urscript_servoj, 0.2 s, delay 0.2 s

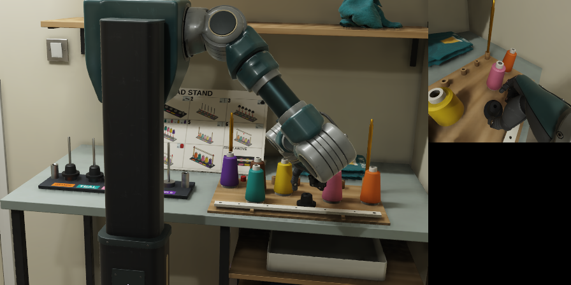R joints -30 42 1 121 -4 -72 111, 368 -382 66, 37 10 -93, 25 -97 -1, 42, tips 15 8 124, 14 85 126, 7 44 74, -10 40 66, -21 39 59. Torso joints 833. Base. Camera -1193 -333 602, 96 14 -26, 15 -99 2
servoj([-0.5157, 0.7412, 0.0189, 2.1074, -0.0731, -1.2564, 1.9453])
rq_move(145)
set_thumb([0.015, 0.008, 0.124])
set_index([0.014, 0.085, 0.126])
set_middle([0.007, 0.044, 0.074])
set_ring([-0.010, 0.040, 0.066])
set_little([-0.021, 0.039, 0.059])
set_torso([0.833])
set_base([0.000, 0.000, 0.0000])

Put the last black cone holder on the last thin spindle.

servoj([-0.5081, 0.7250, -0.0176, 2.0610, -0.1103, -1.2173, 1.9686])
rq_move(169)
set_thumb([0.015, 0.015, 0.124])
set_index([0.015, 0.079, 0.126])
set_ring([-0.010, 0.040, 0.065])
set_little([-0.021, 0.038, 0.059])
set_base([0.000, 0.000, 0.0002])
